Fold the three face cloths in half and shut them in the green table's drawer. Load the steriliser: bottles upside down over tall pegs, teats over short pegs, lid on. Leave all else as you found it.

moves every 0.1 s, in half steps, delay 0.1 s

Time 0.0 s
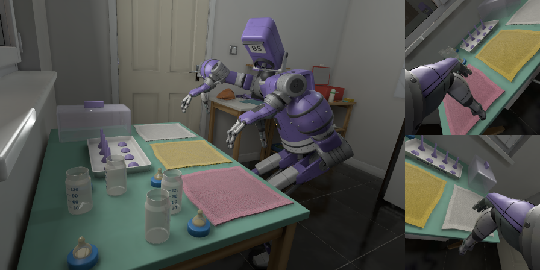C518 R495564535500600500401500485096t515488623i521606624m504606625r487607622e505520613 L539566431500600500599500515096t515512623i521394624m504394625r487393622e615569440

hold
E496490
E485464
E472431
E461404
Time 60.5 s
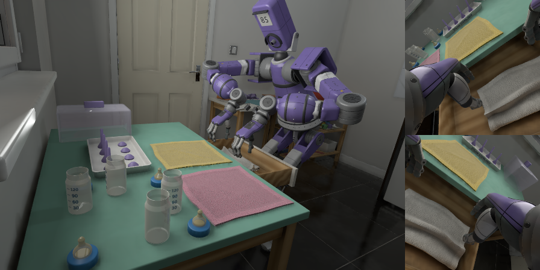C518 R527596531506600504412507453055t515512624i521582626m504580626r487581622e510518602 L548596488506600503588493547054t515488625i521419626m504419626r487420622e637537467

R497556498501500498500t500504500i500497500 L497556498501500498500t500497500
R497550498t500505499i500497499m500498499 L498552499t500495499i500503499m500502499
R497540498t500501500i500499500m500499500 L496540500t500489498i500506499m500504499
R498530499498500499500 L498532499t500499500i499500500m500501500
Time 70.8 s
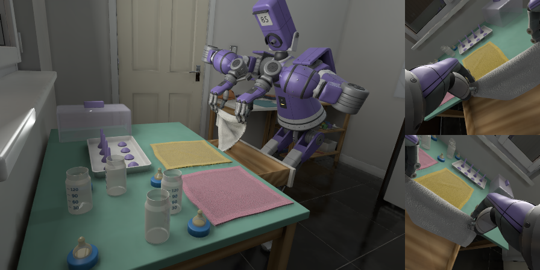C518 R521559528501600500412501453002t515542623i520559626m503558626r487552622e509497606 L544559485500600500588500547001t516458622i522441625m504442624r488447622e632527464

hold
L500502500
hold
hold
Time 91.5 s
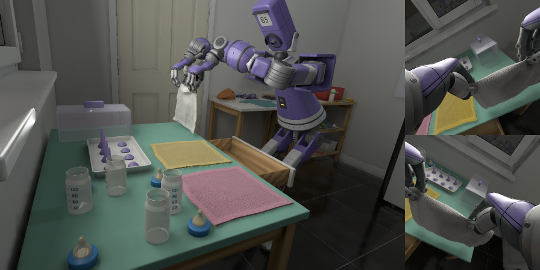C518 R472537561508599486412500453000t517545622i522560626m503556625r487551621e512493652 L491537526493599514588500547001t516457623i520441626m505442625r488448622e573512485

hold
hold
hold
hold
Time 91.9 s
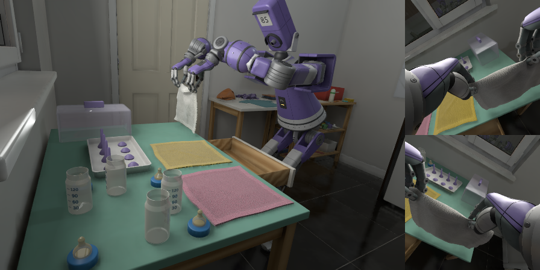C518 R472537561508599486412500453000t517545622i522560626m503556625r487551621e512493652 L491537526493599514588500547001t516457623i520441626m505442625r488448622e573512485

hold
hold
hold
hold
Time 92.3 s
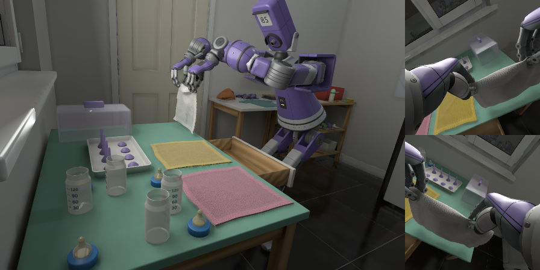C518 R472537561508599486412500453000t517545622i522560626m503556625r487551621e512493652 L491537526493599514588500547001t516457623i520441626m505442625r488448622e573512485

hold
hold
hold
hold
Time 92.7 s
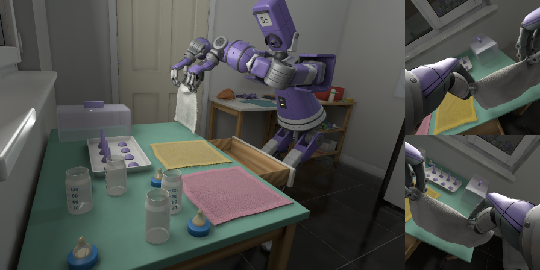C518 R472537561508599486412500453000t517545622i522560626m503556625r487551621e512493652 L491537526493599514588500547001t516457623i520441626m505442625r488448622e573512485

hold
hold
R519500503 L519502503
R539502506 L540502504
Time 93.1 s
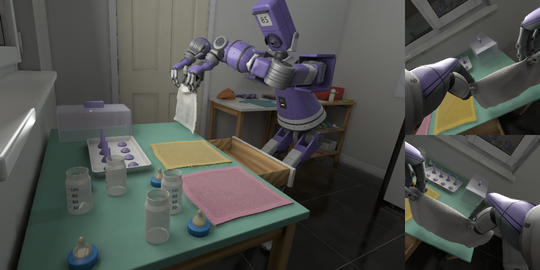C518 R472537561508599486412500453000t517545622i522560626m503556625r487551621e512493652 L491537526493599514588500547001t516457623i520441626m505442625r488448622e573512485

R549502505 L550502503
R550502503 L549502505e527500477
R551504502 L551504502
R549504498 L550504496
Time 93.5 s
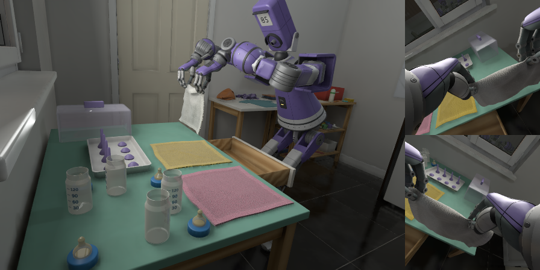C518 R482538562507599486412500453000t517545622i522560626m503556625r487551621e513493655 L501538527492599514588500547001t516457623i520441626m505442625r488448622e578513481

R549504491 L549506491
R545502481 L545504481
R540504471 L539504473
R537506464e490486463 L537504464t503475488
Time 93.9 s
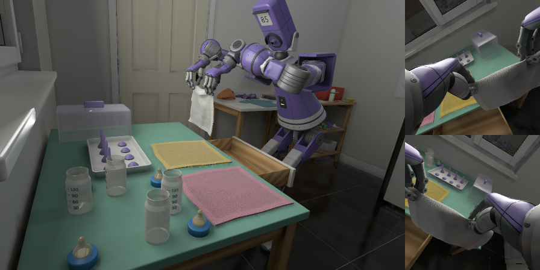C518 R493538560507599486412500453000t517545622i522560626m503556625r487551621e513492654 L511538525492599514588500547001t516457623i520441626m505442625r488448622e585515475

R534506458e490480456 L533504459
R532504454e489486450 L532504457
R532504454 L530504453
R533506452 L531506451
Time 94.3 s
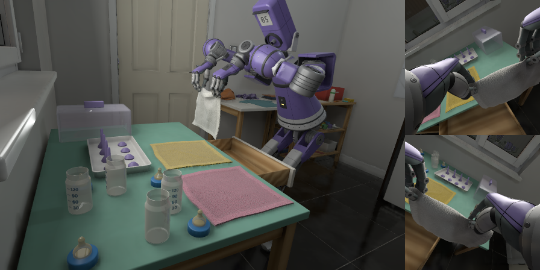C518 R500539551508599486412500453000t517545622i522560626m503556625r487551621e511489645 L519539516492599514588500547001t516457623i520441626m505442625r488448622e595516470

R531504451 L531504451e559496478
R530504453 L531504451i499520491m500509496
R530504453 L530504453
R530506453 L530506453
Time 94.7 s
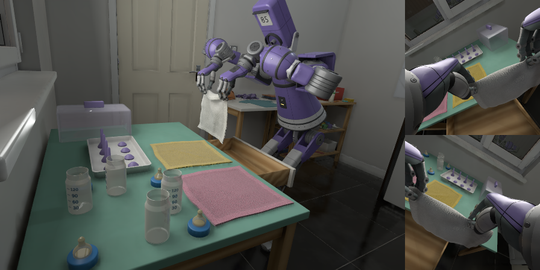C518 R507540541508599486412500453000t517545622i522560626m503556625r487551621e509488633 L526540505493599514588500547001t516457623i520441626m505442625r488448622e608516465

R530508453 L530508453
R527510453 L527510453
R523514453 L523514453
R520518454 L520518454
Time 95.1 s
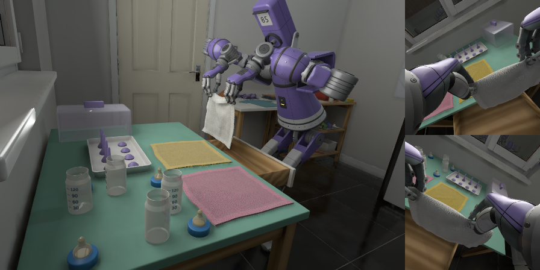C518 R513542530508599486412500453000t517545622i522560626m503556625r487551621e509488621 L532542495493599514588500547000t515457623i517441626m504443625r488448622e620516462

R514524459e506504454 L515526458
R509532463 L510532462
R504536467 L504538467
R501540472 L499540471
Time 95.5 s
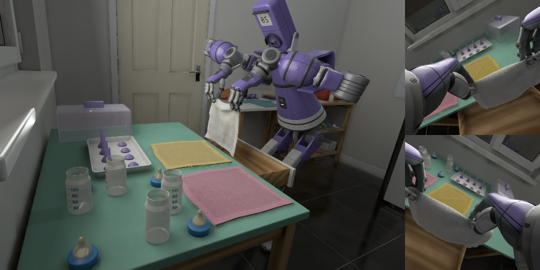C518 R517547521508599486412500453000t517545622i522560626m503556625r487551621e510489610 L536548486493599514588500547000t515457623i517441626m504443625r488448622e629517462

R497544479 L497542479e513506501
R495544485 L495544485e506506502
R495542490 L495542490e504506500
R494538494 L494538494e502512501
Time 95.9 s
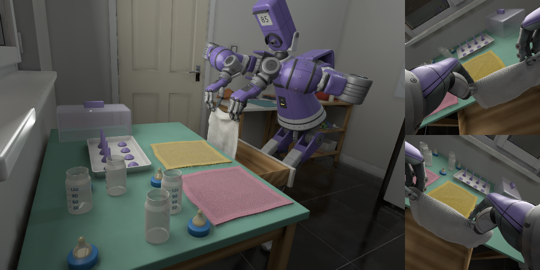C518 R517557516508599486412500453000t517545622i522560626m503556625r487551621e510495605 L535557481493599514588500547000t515457623i517441626m504443625r488448622e632519462

R497522498 L497522498
hold
L500500500
R500500500
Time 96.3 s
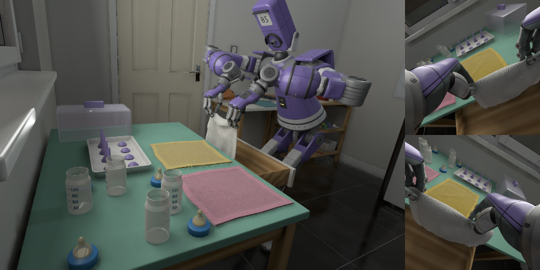C518 R516562515508599486412500453000t517545622i522560626m503556625r487551621e510498604 L534562480493599514588500547000t515457623i517441626m504443625r488448622e632521463

hold
hold
hold
hold
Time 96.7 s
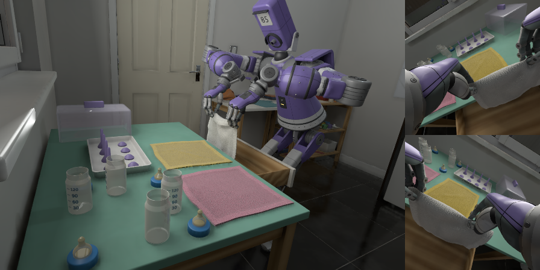C518 R516562515508599486412500453000t517545622i522560626m503556625r487551621e510498604 L534562480493599514588500547000t515457623i517441626m504443625r488448622e632521463

hold
hold
hold
hold
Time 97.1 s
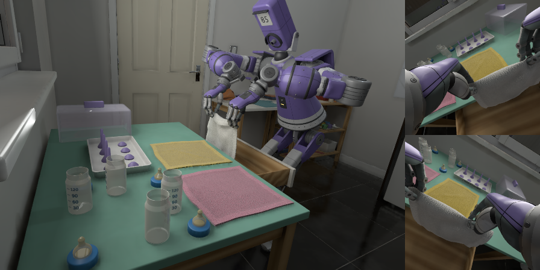C518 R516562515508599486412500453000t517545622i522560626m503556625r487551621e510498604 L534562480493599514588500547000t515457623i517441626m504443625r488448622e632521463

hold
hold
hold
hold
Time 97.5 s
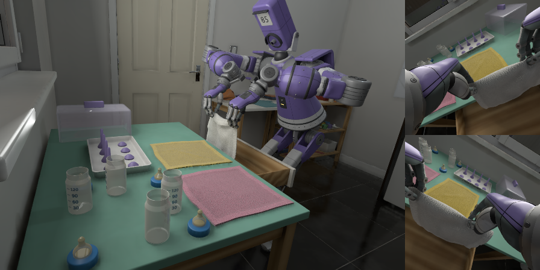C518 R516562515508599486412500453000t517545622i522560626m503556625r487551621e510498604 L534562480493599514588500547000t515457623i517441626m504443625r488448622e632521463

hold
hold
hold
hold
hold
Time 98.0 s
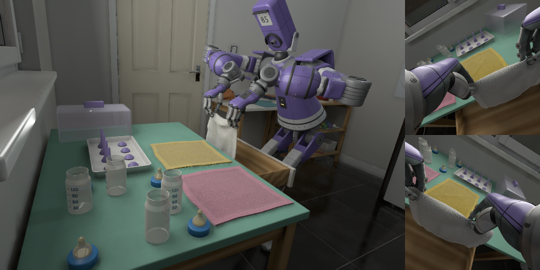C518 R516562515508599486412500453000t517545622i522560626m503556625r487551621e510498604 L534562480493599514588500547000t515457623i517441626m504443625r488448622e632521463

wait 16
R503508502 L503508502
R507516504 L507516504
R511520505 L511520505
R516520508 L516520508
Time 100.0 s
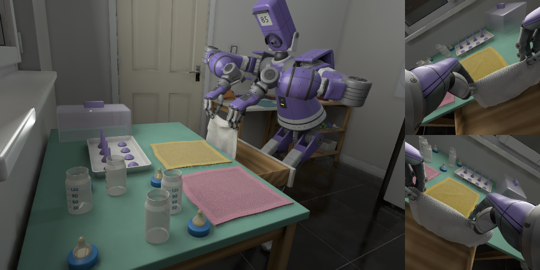C518 R517564515508599486412500453000t517545622i522560626m503556625r487551621e510499604 L535564481493599514588500547000t515457623i517441626m504443625r488448622e633521463

R521516511 L521518511
R523512512 L523512512
R525512513 L525512513
R525512513 L523512512
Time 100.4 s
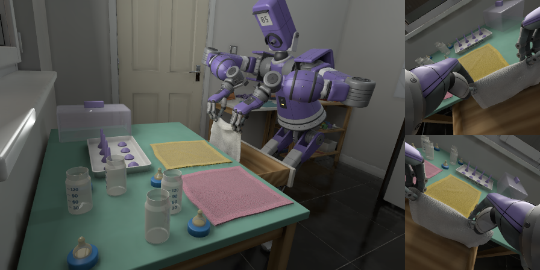C518 R521567518508599486412500453000t517545622i522560626m503556625r487551621e509500603 L540568483493599514588500547000t515457623i517441626m504443625r488448622e636521463

R521516511 L523514512
R520518510 L521518511
R521518511 L520520510
R521520511 L520520510
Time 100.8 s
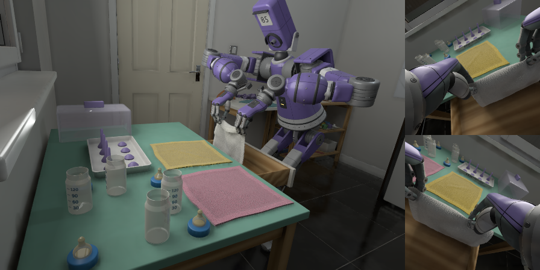C518 R526571520508599486412500453000t517545622i522560626m503556625r487551621e509502603 L545571486493599514588500547000t515457623i517441626m504443625r488448622e641521463

R520520510 L520518510
R520520510 L519518512
R519520512 L521520511
R520520513 L521520511
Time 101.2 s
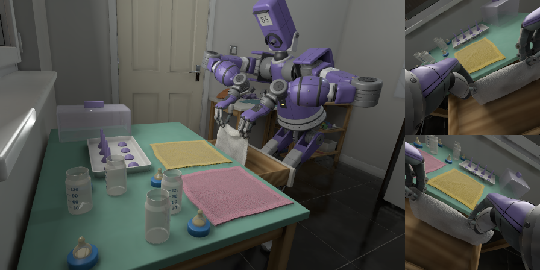C518 R530575523508599486412500453000t517545622i522560626m503556625r487551621e509505602 L549575488493599514588500547000t515457623i517441626m504443625r488448622e644521464

R520518510 L520520510
R520518510 L520520510
R520520510 L520520510
R520522510 L518520509
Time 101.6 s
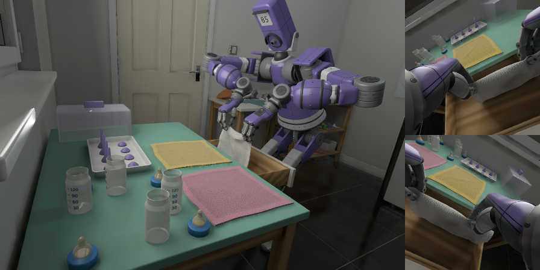C518 R535579525508599486412500453000t517545622i522560626m503556625r487551621e510508601 L553580490493599514588500547000t515457623i517441626m504443625r488448622e647520465

R518522509 L517522511
R518522509 L518524509
R518522509 L518522509
R518522509 L520520510
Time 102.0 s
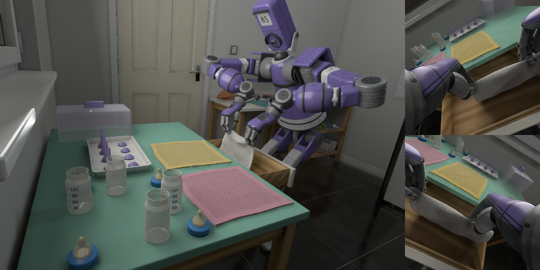C518 R539584527508599486412500453000t517545622i522560626m503556625r487551621e510512600 L557585492493599514588500547000t515457623i517441626m504443625r488448622e649520465

R518522509 L520522510
R517522511 L518522509
R519522512 L515522510
R518520509 L517520511
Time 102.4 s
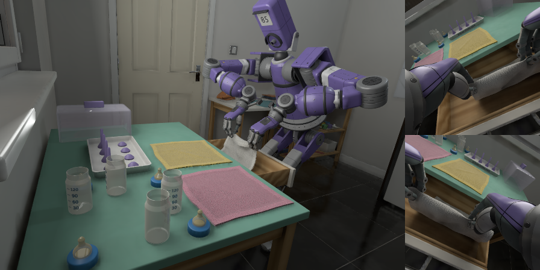C518 R543589529508599486412500453000t517545622i522560626m503556625r487551621e511516598 L561589494493599514588500547000t515457623i517441626m504443625r488448622e652520466

R515516507 L516516508
R510512506 L511512505
R505508503 L505508503
hold
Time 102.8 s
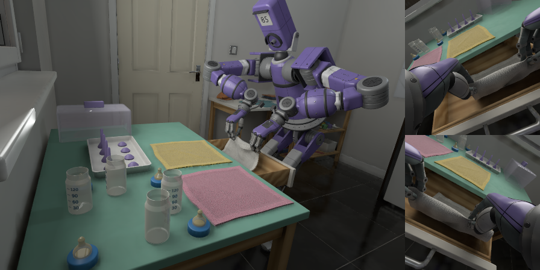C518 R546593531508599486412500453000t517545622i522560626m503556625r487551621e512519597 L564593496493599514588500547000t515457623i517441626m504443625r488448622e653521466

hold
hold
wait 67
R493502496499500502500 L492500495499500502500
R485504493497500505500 L484502492498500503500
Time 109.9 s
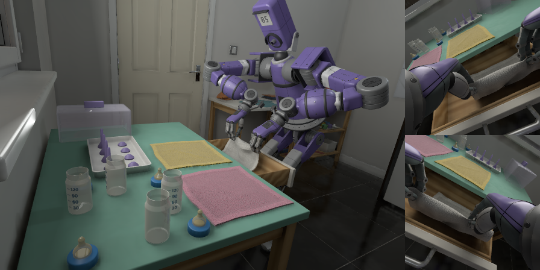C518 R545593531507599486412500453000t517545622i522560626m503556625r487551621e512519597 L564593496493599514588500547000t515457623i517441626m504443625r488448622e653521466

R481506493497500508500 L478504490497500505500
R478508490497500508500 L475506487496500507500
R479512489496500507500e499498497 L475510487496500507500
R479514489495500508500 L477512488496500507500
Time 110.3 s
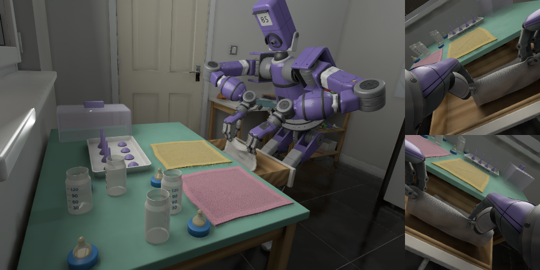C518 R541594529502599484412494453000t517545622i522560626m503556625r487551621e512520597 L559594493489599511588505547000t515457623i517441626m504443625r488448622e651523466

R480514490495500508500 L478514490496500510500e485508498
R480514490495500508500 L477514488496500510500e486512500
R480516490495500508500 L479516489495500508500e490516501
R484520492497500508500 L482520491495500508500
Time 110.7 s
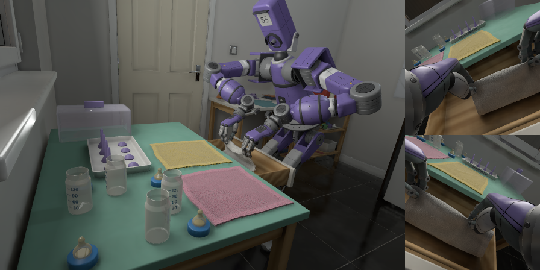C518 R536597526496598480413487453000t517545622i522560626m503556625r487551621e512521596 L554597491483598509588511547000t515457623i517441626m504443625r488448622e648526466

R485520490497500508500 L483520489495500508500
R485520490495500508500 L485522490496500510500
R485522493495500508500m501491496e505512492 L484524492496498510500
R487524494496500507500e508504484 L484524492495498508500
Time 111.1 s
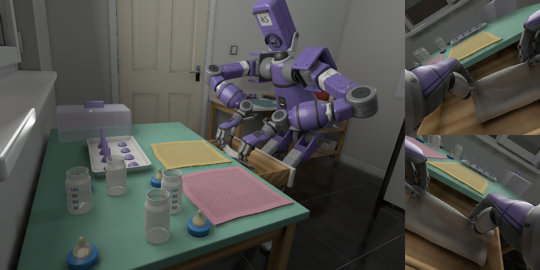C518 R532602524490597477414480454000t517545621i522560626m503556625r487551621e513524595 L550602488476597505587519546000t515457623i517441626m504443625r488448622e646530466

R490524494496500507500e510490473 L487524491495500508500
R490524494497500505500e515484465 L490526494
R492520497498500503500i498479492e515488469 L492524497498500503500
R494514498498500503500e510488478 L495518497498500503500
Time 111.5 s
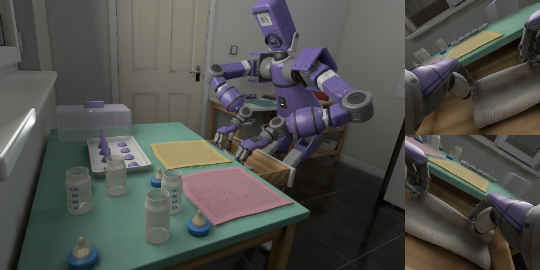C518 R530607523486596474415475454000t517545621i522560626m504556625r487551621e516523590 L547607487472596502586524546000t515457623i517441626m504443625r488448622e644535467

R497508498
Ri497479491r500499500
L500500500
hold
Rt500523488
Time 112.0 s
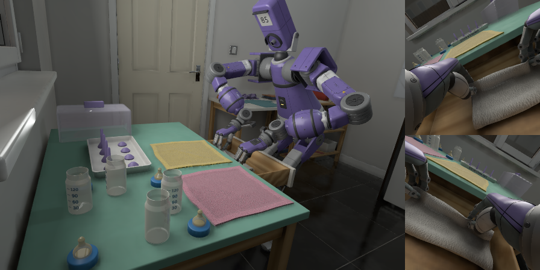C518 R529609522485595474415474454000t519545622i525559626m504556626r487551622e517521587 L546609487471596502585525546000t515457623i517441626m504443625r488448622e643536468

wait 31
Rt500522489 Li503520492
Rt499514494i495486494m501495497r500503500 L498500499t502484493i503515495m500505498r500497500
Rt497498500i496496498m500502499r500508500 Lt500501499i502504498m500498500r500492500
R498500499t497486502i497504499m500507499r500509500 Lt498512501i499496499m500493500r500493499
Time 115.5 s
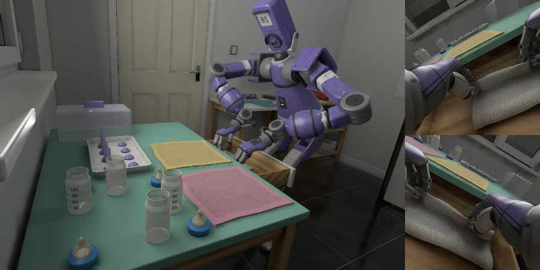C518 R529609522485595474415474454000t518545622i523559626m504556626r487552621e517521587 L546609487471596502585525546000t518457623i522441626m504443625r488447622e643537468

Rt498484503i499505499m500508500r500508500 Lt497514501i499494499m500492500r500492500
Rt498485502m500507500r500508500 Lt498514502i500494500r500493500
Rt499494501m500503501 Lt499506501
Rt500499500 Lt500501500i500500501m500500501
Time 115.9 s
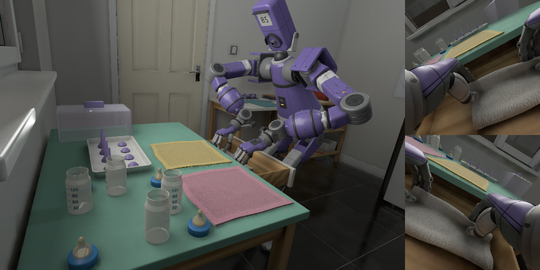C518 R529609522485595474415474454022t515528624i521565625m504565625r487563621e517521587 L546609486471596502585526546021t515472624i521435625m504435625r488437621e643537468

Rt500499500i500502500m500502500r500503500 Lt500502500i500497500m500497500r500496500
R498500499t500494500i500507500m500507500r500508500 L498498499t500506500i500493500m500493500r500492500
R497498498t500498500i500502500m500502500r500503500 L497498498t500502500i500498500m500498500r500497500
R496496500t500494500i500506500m500505500r500506500 L497496498t500506500i500494500m500495500r500494500
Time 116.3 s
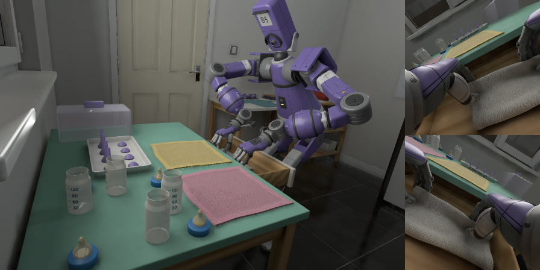C518 R529609522485595474415474454029t515525624i521569625m504569625r487570621e517521587 L546609486471596502585526546030t515476624i521431625m504430625r487430621e643536468

R497496501t500498500i500502500m500501500r500501500 L497494498t500502500i500498500m500498500r500498500
R500492500t500493500i500507500m500507500r500507500 L498492499t500508500i500492500m500492500r500492500
R500488500t501498500i500501500m500502500r500501500e495504511 L500488500t500502500i500498500m500498500r500498500
R500476500505502496500t501494500i500506500m500506500r500506500e489500521 L501476498500500496500t500506500i500494500m500494500r500494500
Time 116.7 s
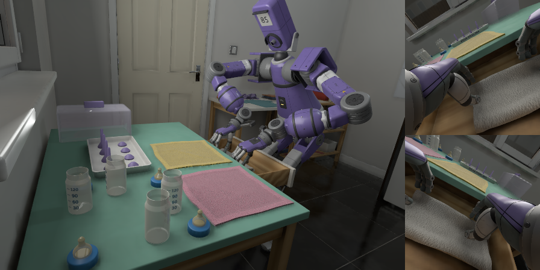C518 R528607522485595474415474454039t514520624i521574625m504574626r487574622e517520587 L545607486471596502585525546040t515481624i521425625m504425625r487425621e643536468

R501464503509502494500t500498500i500501500m500501500r500501500e484486525 L502464497501498491500t500502500i500498500m500498500r500498500
R498450503510500492500t500493500i500507500m500507500r500507500e485466519 L503452495501498487500t500507500i500493500m500493500r500493500
R496444502511500490500t500498500i500501500m500501500r500502500e488452516 L503444492502500485500t501502500i500499500m500498500r500499500
R491442499513500491500t500494500i500506500m500506500r500506500 L502442489501500487500t501505500i500495500m500495500r500495500
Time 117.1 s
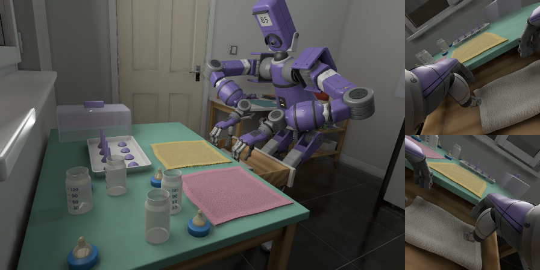C518 R528598523490597480413481454048t515515625i521578625m504579626r487579622e514517592 L546599485478597502586519547050t514486624i521420625m504420625r487420622e643531466

R486440496512502493500t500498500i500501500m500501500r500501500 L500440486500500486500t500502500i500498500m500499500r500498500
R486442496512502493500t500495500i500505500m500505500r500504500 L498442485500500486500t500504500i500496500m500497500r500496500
R485446498512500493500t500498500i500502500m500502500r500502500 L498444485500498486500t500502500i500498500r500498500
R486454496509500494500t500497500i500503500m500503500r500503500 L499452487500498488500t500502500i500498500m500498500r500498500
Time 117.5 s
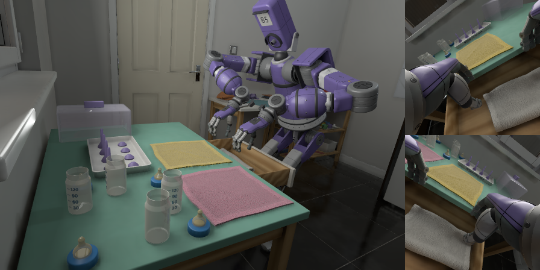C518 R526586523495599488412490453056t515511625i521582625m504582626r487583622e512506594 L547586482488599502588510547056t515489624i521417625m504418625r487416622e643525465

R490464496508500495500 L498464492500500493500
R496480500 L499482494t500501500m500499500
L501494498
hold
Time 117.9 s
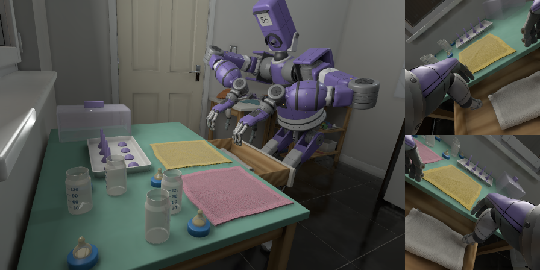C518 R524579522498600493412495453060t515509625i521584625m504584626r487585622e512499596 L547580480493600502588505547059t515490624i521416625m504416625r487415622e642522464

hold
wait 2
R488502485t500501500i500499500m500499500r500499500 L485502486498500499500i500501500m500501500r500501500
R473504471502502501500t500502500i500498500m500498500r500498500 L472502470t500498500i500502500m500502500r500502500
R466504464502504501500t500505500 L464504460498500499500t500495500m500501500
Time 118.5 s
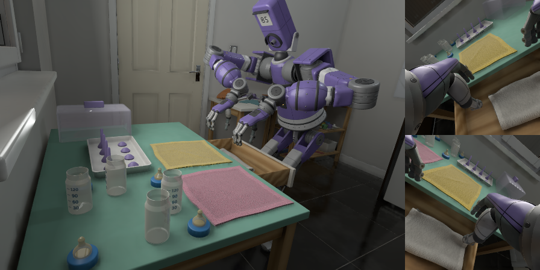C518 R523579521498600493412494453060t515509625i521584625m504584626r487584622e513499595 L546580479493600502588506547059t515490624i521416625m504416625r487415622e641523464

R468502461502504504500t500502500i500498500m500498500r500498500 L460504458496500500500t500498500i500502500m500502500r500502500e469504497
R466502460t500503500i500498500 L460502458t500497500i500502500
R465504459501502503500t501507499i500495499m500497499r500498500 L460502458496500502500t500493500i500505500m500503500r500502500
R464506460501504503500t500501500i500499500m500499500 L459506457496500502500t500499500i500501500m500501500
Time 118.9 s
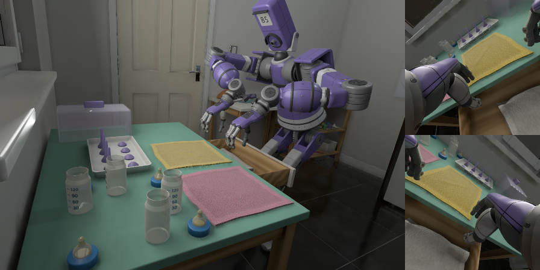C518 R516580513496600495411494455054t515513625i521581625m504582626r487582622e515501590 L537580470494600500588506547054t515487624i521418625m504418625r487418622e635524463

R465508461502504504500t500505500i500497500m500497500r500498500 L460508458496498500500t500494500i500503500m500502500r500502500
R469512466t500498500i500501500m500499500 L464512463t500502500i500499500
R472518473501502503500 L468518468497500501500t500502500i500500499
R477522480t500497500i500501500 L476522478i500499500
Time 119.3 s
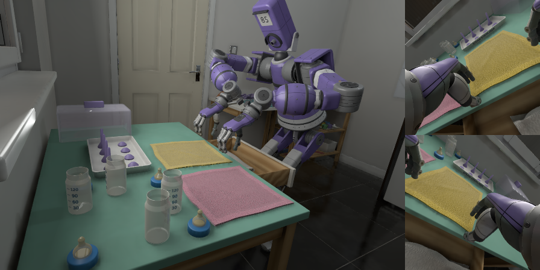C518 R508582505494600497410493457047t515517624i521578625m504579625r487580622e518504584 L529582461494600497588507547047t515482624i521421626m504420625r487420622e628527464

R484524488 L483526486
R492526495e500532500 L491526492
R497524498e499534502 L497524498
R500520500e500524500 L500520500
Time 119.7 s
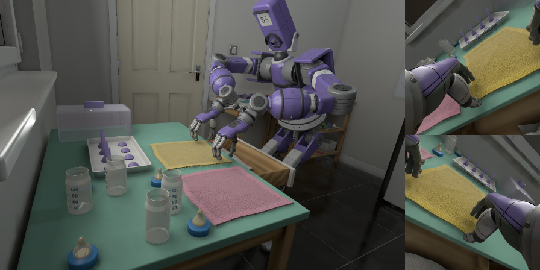C518 R505587502493600497410493457050t515514624i521580625m504579625r487580622e519510582 L525587458493600497588507547050t515485624i521420625m504421625r487420622e624529464

R502514501 L502514501
L502510501
R500510500
hold
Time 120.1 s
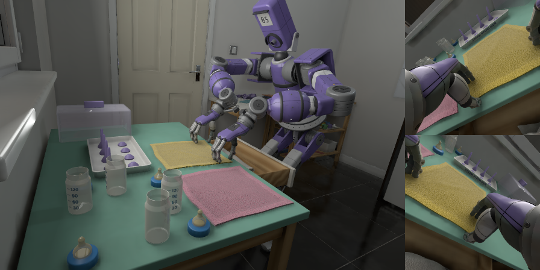C518 R505589502493600497410492457049t515515624i521579625m504579625r487580622e519513582 L525590458493600497588508547049t515485624i521420625m504421625r487420622e624530465

hold
R500508500t500501500i500498500m500498500r500498500 L501508498t501499500i500503500m500502500r500502500
Rt501505500m500499500r500494500 Lt501495500r500506500
Rt501514498i500493499m500496499 Lt501486498i500508499m500504499r500506500
Rt502520497i500490499m500495499r500496500 Lt502475495i500513498m500507498r500505500
